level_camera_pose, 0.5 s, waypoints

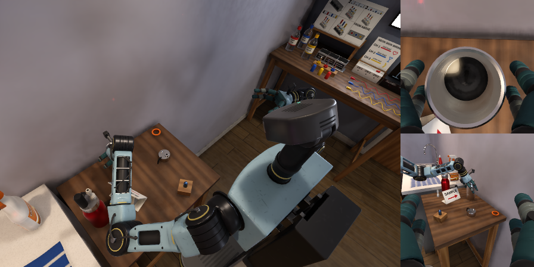R 345 620 694, -95 7 -31, -31 -4 95, 112, tips 19 -66 131, 19 66 131, -19 66 131, -19 -66 131. L -283 848 529, -36 87 33, 67 0 74, 103, tips 19 59 131, 19 -60 131, -19 -60 131, -19 60 131. Base. Camera 951, 9 77 63, 99 -11 0
R586655423405507469469496595112t500500500i500500500m500500500r500500500 L429712382464587533567500574103t500500500i500500500m500500500r500500500 B500500500

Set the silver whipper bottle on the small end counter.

R586655424 L429712382464587533567500574060t500477500i500522500m500522500r500478500
